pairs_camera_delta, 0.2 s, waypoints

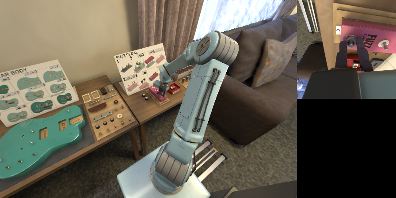R 105 -32 818, 0 69 73, -80 -44 41, 18. Camera 1446, 0 -68 -73

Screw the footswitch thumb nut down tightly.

position x=+0 y=+2 z=-1 rotation rx=+0.0 ry=+6.8 rz=+7.3 grip=-18
